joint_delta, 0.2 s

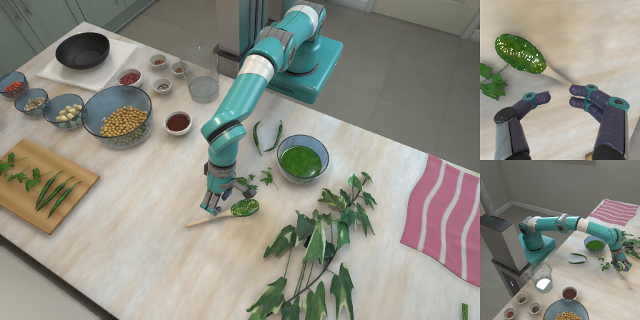R joints 87 65 33 -20 77 -15, 103 -607 58, 5 -27 -96, -8 -96 27, 23, tips 0 -19 108, 10 18 109, -10 18 109. Torso joints 538. Camera 283 -821 718, -26 45 -85, 88 48 -1

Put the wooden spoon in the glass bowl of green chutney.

R484494528461460330499t500500499i500500500m500500500
